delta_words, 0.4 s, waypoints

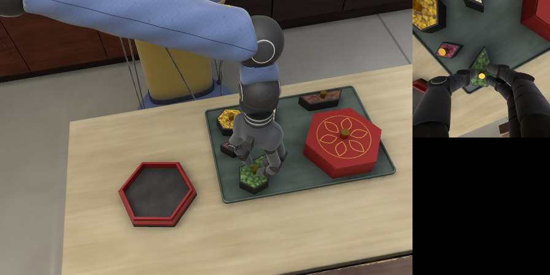R 60 824 507, 0 100 1, 88 0 -47, 20, tips 0 -22 177, 15 20 178, -15 20 178. Camera 1693, -6 81 58, 100 7 0

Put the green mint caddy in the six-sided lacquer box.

R down 10 tipaway 0 open 1t500499500i500500500m500500500
